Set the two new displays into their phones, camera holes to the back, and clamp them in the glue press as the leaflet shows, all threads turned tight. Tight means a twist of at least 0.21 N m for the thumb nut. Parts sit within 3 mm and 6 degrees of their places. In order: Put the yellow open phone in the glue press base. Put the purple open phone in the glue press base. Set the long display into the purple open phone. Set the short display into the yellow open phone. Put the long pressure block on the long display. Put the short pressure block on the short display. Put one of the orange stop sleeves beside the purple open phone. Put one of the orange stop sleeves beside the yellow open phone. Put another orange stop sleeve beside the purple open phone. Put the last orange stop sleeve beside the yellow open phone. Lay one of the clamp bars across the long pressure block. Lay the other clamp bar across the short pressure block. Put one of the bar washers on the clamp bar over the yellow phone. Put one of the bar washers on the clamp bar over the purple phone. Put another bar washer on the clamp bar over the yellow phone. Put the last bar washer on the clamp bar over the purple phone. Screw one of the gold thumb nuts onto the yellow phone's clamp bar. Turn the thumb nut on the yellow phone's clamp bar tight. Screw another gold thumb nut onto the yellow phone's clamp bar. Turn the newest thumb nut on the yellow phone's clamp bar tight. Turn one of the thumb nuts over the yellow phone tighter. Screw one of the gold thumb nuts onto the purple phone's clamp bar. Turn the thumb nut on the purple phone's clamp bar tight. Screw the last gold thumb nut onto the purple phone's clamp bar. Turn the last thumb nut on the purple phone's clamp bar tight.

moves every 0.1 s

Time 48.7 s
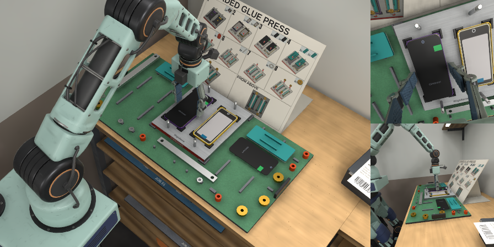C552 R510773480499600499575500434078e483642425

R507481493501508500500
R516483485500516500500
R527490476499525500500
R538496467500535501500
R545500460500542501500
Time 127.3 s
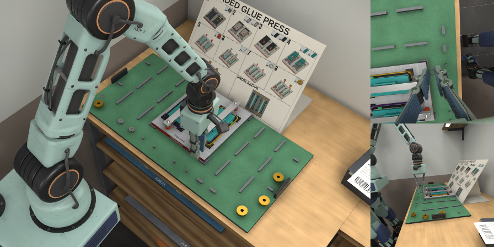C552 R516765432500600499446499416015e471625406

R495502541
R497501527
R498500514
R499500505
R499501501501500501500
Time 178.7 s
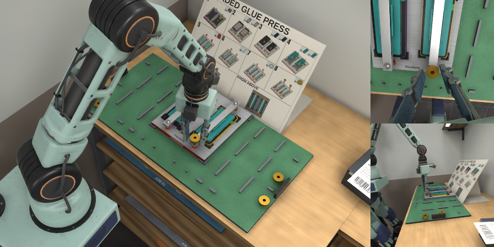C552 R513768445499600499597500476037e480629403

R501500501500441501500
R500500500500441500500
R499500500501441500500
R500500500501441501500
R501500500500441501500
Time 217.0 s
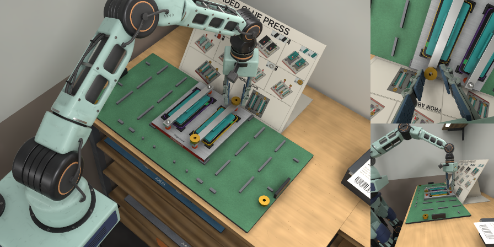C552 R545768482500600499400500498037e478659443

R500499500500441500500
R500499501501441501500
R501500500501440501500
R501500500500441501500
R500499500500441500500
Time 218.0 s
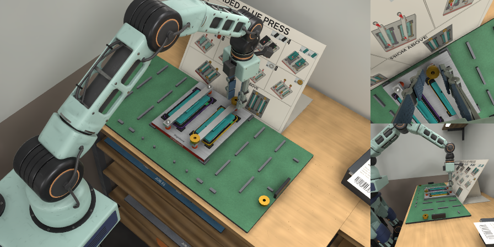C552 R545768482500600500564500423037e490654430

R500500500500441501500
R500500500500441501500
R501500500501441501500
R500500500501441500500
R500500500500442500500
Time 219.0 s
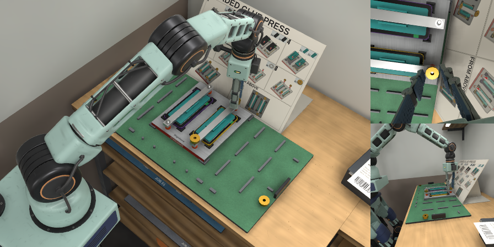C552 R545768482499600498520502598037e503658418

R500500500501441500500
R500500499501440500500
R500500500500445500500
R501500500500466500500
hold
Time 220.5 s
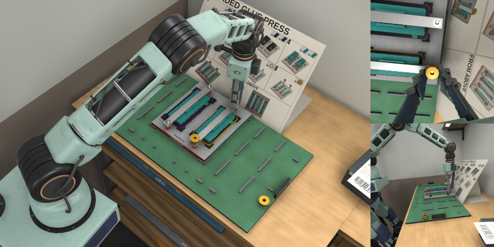C552 R546768482499600499544501590028e503657418

R499501500499558500500
R499501500499558500500
R499501501499557500500
R499501501499557500500
R499501501499557500500
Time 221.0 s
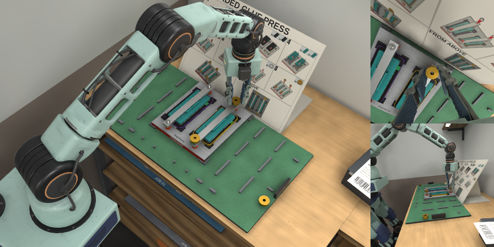C552 R546768482499600499599501512028e497655424

R498501501500557500500
R498501500500557500500
R498502501499557500500
R498502501499557500500
R498502501499558500500
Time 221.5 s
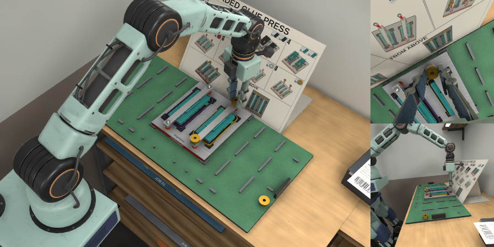C552 R546768482499600500548500412028e490655430

R498502500500557500500
R498502500500558500500
R498502500499557500500
R498502500499557500500
R497502500499557500500
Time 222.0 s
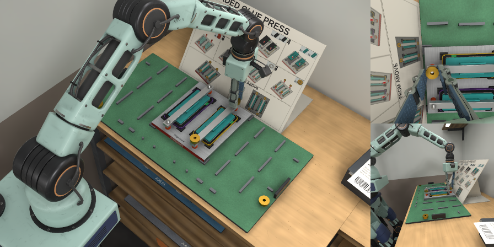C552 R546767482500600500444500417028e484656437

R497502500499558500500
R497503500499558500500
R497503500499555500500
R497503500499541500500
R497503500499526500500
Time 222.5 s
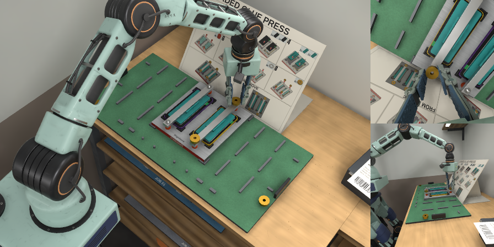C552 R546767482500600499400500495028e479659442

R497503500499519500500
R497503500500518501500
R497503500500517501500
R497503500499517501500
R497503500499517501500
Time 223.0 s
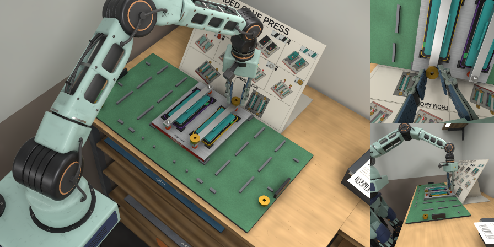C552 R546767482500600499404500529028e477660444

R497503500500518500500
R497503500500518500500
R497503500499518501500
R497503500499517501500
R497503500499517501500
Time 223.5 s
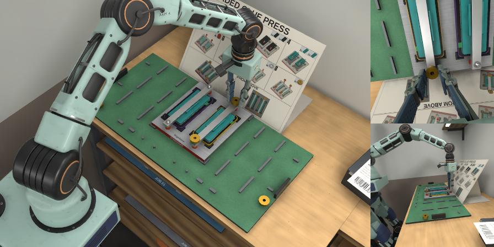C552 R546767482500600499419501559028e476662446

R496503500499513501500
R500500500500495500500
hold
hold
hold
hold
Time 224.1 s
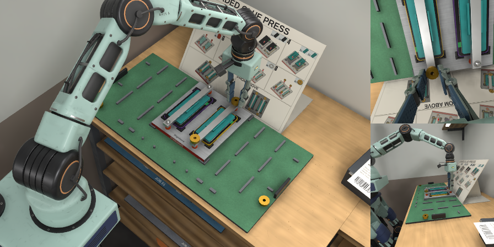C552 R546767482500600499419501558028e476662446

R500500501500507500500
R500500501500513500500
R500500500500510500500
hold
hold
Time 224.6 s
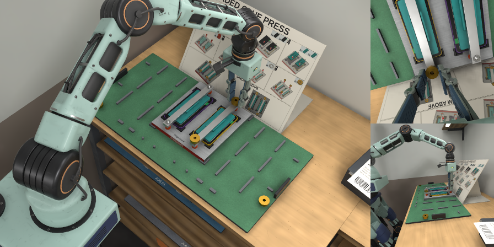C552 R546767482500600499426500567029e475662447

R499500500500509500500
R499500500500516499500
R499500500500512499500
R500500500500505500500
hold
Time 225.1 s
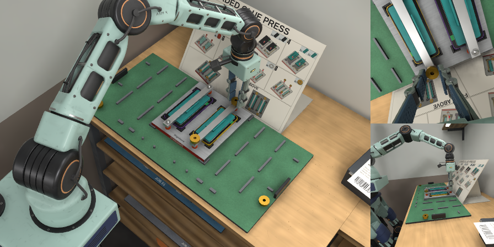C552 R546767482501600499437501578029e474663448

hold
R500500500500508500500
R500500500500515500500
R500500500500511500500
R500500500500504500500
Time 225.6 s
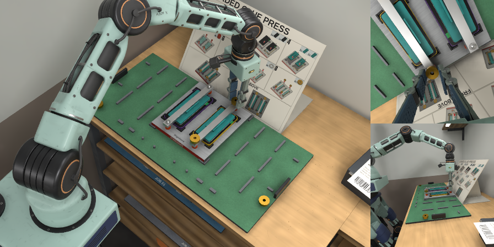C552 R546767482500600499449501586029e474663448

hold
hold
R499501499500508500500e489512512
R499502498499516500500e477531525
R499501500499512499500e480529521
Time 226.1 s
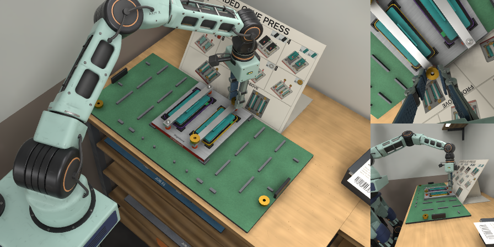C552 R546767482499600500460499592028e470669453

hold
hold
hold
hold
R500502498499505500500e491524512
R501503496499510500500e483553522
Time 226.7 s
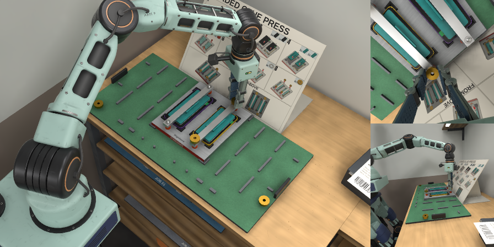C552 R546767482500600500467500594028e466676457

R502504494498510500500e484575521
R500504497e489574513
Re496546505
R500503498
hold
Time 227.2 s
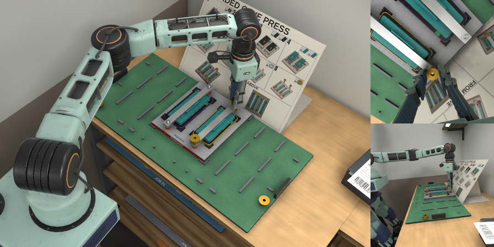C552 R546766483500600501474499596027e461701463

hold
R500500500500500500500
hold
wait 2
R500500500500500500511
hold
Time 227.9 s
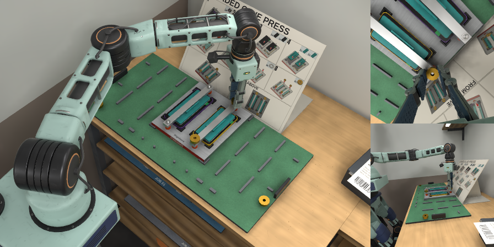C552 R546766483500600501474500597027e461701463

hold
hold
R501500500500497500500
R501502499499483500500
R501503497499466499500e498503501
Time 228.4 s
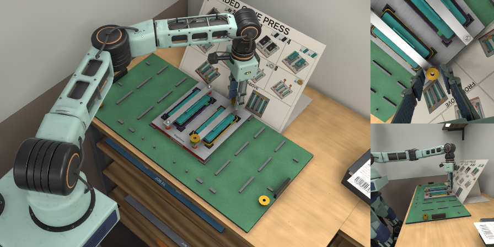C552 R546767483500600500463500593038e461701463

R501502498500453499500
R501501500500445500500e499502501
R501500501500442500500
R500500500500442500500e499502501
R499499500500445500500
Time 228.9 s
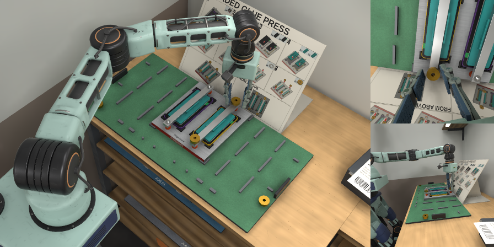C552 R547767482502600501402502519038e460702463

R500500500500451500500e499502501
R500500500500471500500
R500500500500490500500
hold
R500500500
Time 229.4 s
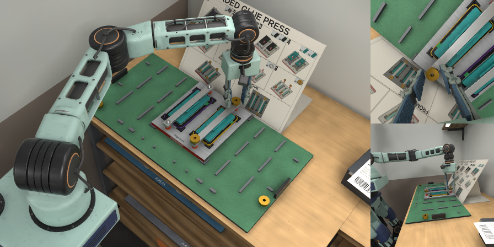C552 R547767482503600502404503472038e460702463

hold
R501500500500500500500
hold
R500499501e504450496
Re505432492
Re507448489
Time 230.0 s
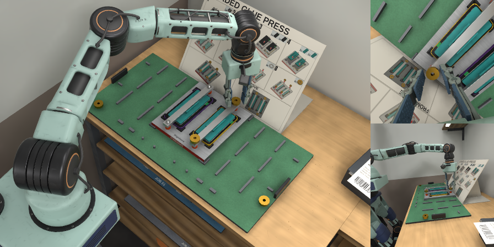C552 R547767482502600502404503473038e461686462

R500500500e508465489
R500498502e510467487
R501498501e512469485
Re514472484
R500499501501500499500e515473483
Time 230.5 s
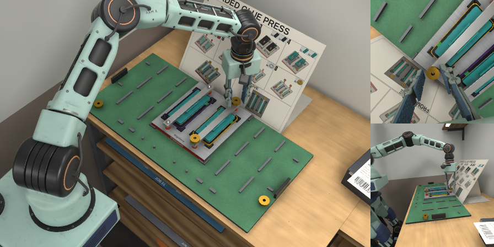C552 R547768482502600501404502473038e468669454

R500499501e516475482
R500498500e517478481
Re518481481
R501499500e519485481
R501499501e519487480
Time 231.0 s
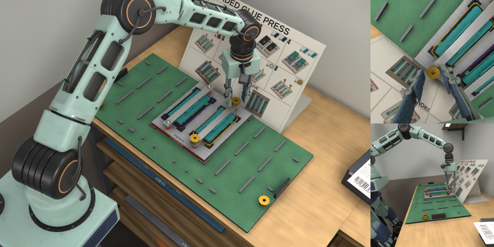C552 R547767482503600501404503473038e477658444

Re519489480
Re519490480
R501499500e519492480
R501499500501500500500e515495484
Re508497491
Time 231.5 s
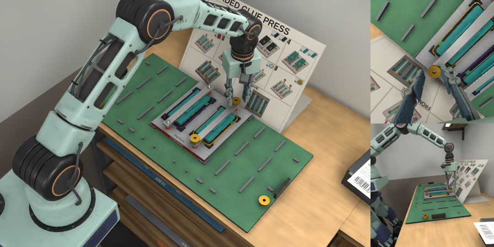C552 R547767482503600502404503472038e486653434

hold
hold
hold
R498501499499499502500
R496502498498499503500
R497502499498500502500
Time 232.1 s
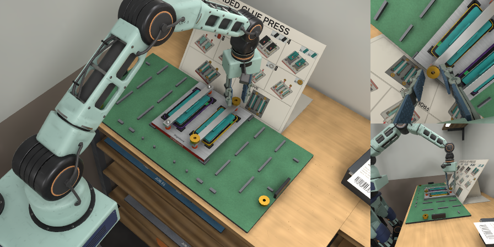C552 R546768482501600500404501472038e488654433

R499501499499500501500
R500500500
hold
R500500500500500500462
R500500500
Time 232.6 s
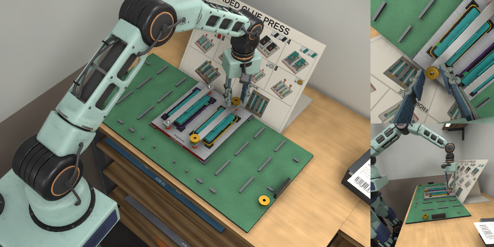C552 R546768482500600499404499472037e488654434

hold
hold
hold
R499500500500505500500
R499500500500509500500
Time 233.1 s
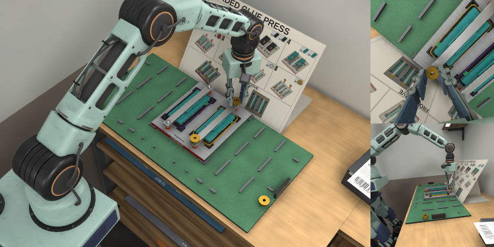C552 R546768482500600500403500474027e488654434

hold
R499500500500503501500
hold
hold
R499500500500501500512
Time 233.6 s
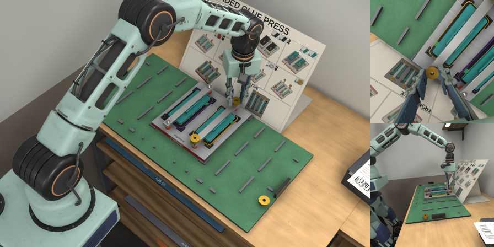C552 R546768482500600500402500479027e487655434

hold
hold
hold
R501498500
R501490500
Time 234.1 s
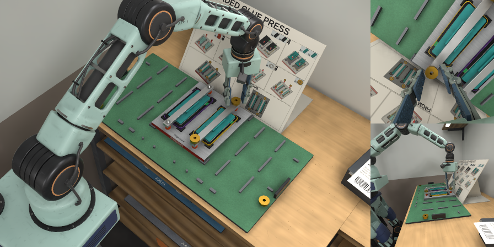C552 R546767482500600499402500480039e487654434

R500482499
R496482494500498500500
R490487488500494500500
R481493479500489500500
R472497468500484500500
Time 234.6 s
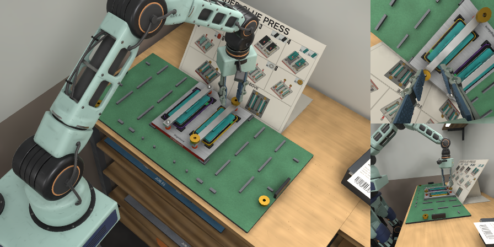C552 R540760475500600500405500468039e483646429

R465499459500479501500
R461500455499477501500
R460500454499477500500
R461500457499478500500
R469501464499482501500
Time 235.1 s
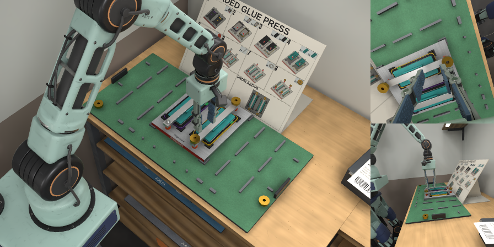C552 R519760451501600500426501432039e473628414

R477504473499487502500
R487510485499493501500
R494515494499497501500
R498516499
R500512500
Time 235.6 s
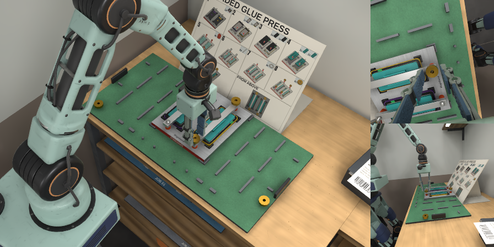C552 R514766445499600499433499425039e473627411

R500506500500500500500
hold
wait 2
R500500500500500500461
hold
hold
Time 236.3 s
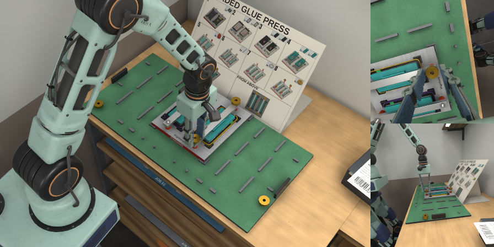C552 R514767445500600499433499425033e473628412

hold
hold
hold
R500500500500502500500
R500500500500507500500
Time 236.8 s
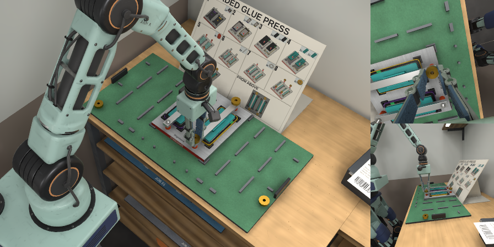C552 R514767445500600499431499427027e473628412

R500500500500508500500
hold
hold
R500500500500508500500
R500500500500515500500
